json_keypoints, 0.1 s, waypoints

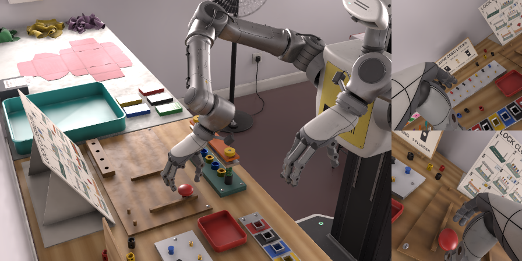R 657 -31 55, -1 0 -100, 100 -8 -1, 59, tips 12 13 134, 25 89 136, 7 88 135, -11 44 71. L 518 320 296, 0 0 -100, -100 0 0, 104, tips 9 10 133, 25 -112 135, 7 -113 135, -11 -113 131. Base. Camera 1088 926 882, -37 -76 -53, -90 44 0
{"right": {"points": [658.3, -31.1, 174.5, 617.8, -27.6, 54.9, 696.3, -33.6, 54.1], "thumb": [12.5, 13.5, 134.1], "index": [25.1, 88.5, 135.8], "middle": [7.0, 88.4, 135.3], "ring": [-10.8, 43.9, 70.7]}, "left": {"points": [518.5, 319.8, 416.0, 456.4, 319.7, 296.1, 580.1, 319.8, 295.9], "thumb": [8.8, 9.9, 133.1], "index": [24.9, -112.5, 134.8], "middle": [6.5, -112.6, 135.3], "ring": [-11.4, -113.1, 131.3]}, "base": [0.0, 0.0, 0.000]}

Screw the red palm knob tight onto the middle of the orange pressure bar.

{"right": {"points": [657.8, -31.9, 173.6, 618.4, -28.3, 54.0, 694.8, -34.2, 53.2], "thumb": [13.5, 16.5, 134.1], "index": [25.1, 87.5, 135.8], "middle": [6.9, 88.2, 135.3], "ring": [-10.8, 43.8, 70.5]}, "left": {"points": [518.7, 319.4, 415.9, 456.6, 319.4, 296.0, 580.3, 319.5, 295.9]}, "base": [0.3, -0.2, 0.000]}
